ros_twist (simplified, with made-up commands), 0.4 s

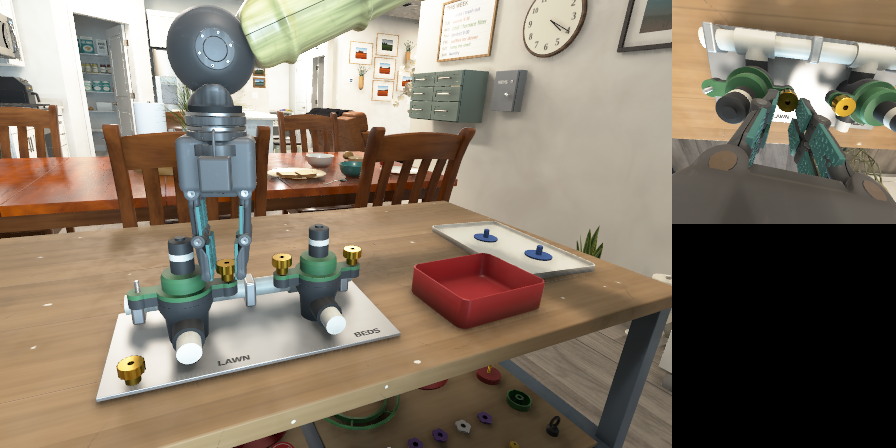R 648 297 917, 0 0 -100, -38 -92 0, 25. Camera 221 424 1105, 79 -53 -31, -55 -83 4

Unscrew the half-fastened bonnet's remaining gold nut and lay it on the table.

twist: {linear: {x: -0.003, y: -0.021, z: -0.001}, angular: {x: 0.00, y: 0.00, z: 1.39}}
gripper: {position: 0.019}
